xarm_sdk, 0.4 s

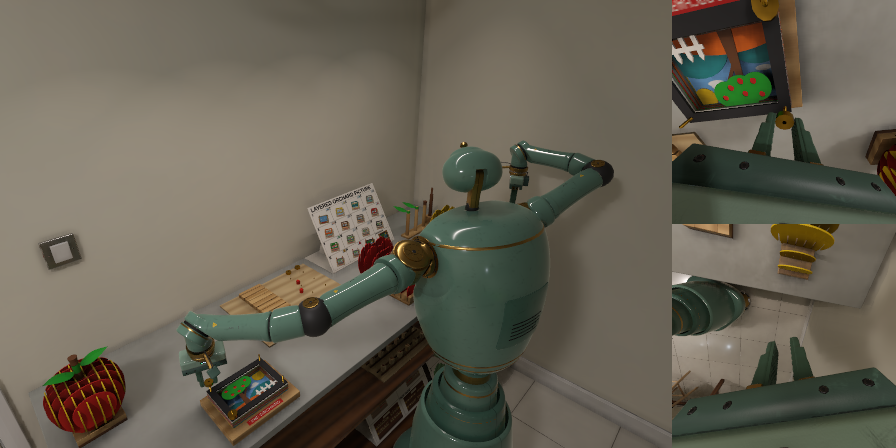R 315 -512 289, 0 0 -100, 61 -79 0, 18. L 232 793 94, 17 -2 -99, 15 99 0, 24. Base. Camera -654 886 952, 78 -45 -44, -51 -86 -2
right.set_servo_cartesian([315.2, -512.1, 289.1, -179.9, -0.2, 37.5])
right.set_gripper_position(142)
left.set_servo_cartesian([231.7, 793.3, 94.0, 179.8, 9.7, 171.6])
left.set_gripper_position(185)
base.move(0.0, 0.0, 0.0)

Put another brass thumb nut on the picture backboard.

right.set_servo_cartesian([315.3, -512.0, 289.1, -179.9, -0.2, 37.5])
left.set_servo_cartesian([230.9, 793.7, 86.8, 179.9, 9.6, 171.5])
left.set_gripper_position(0)
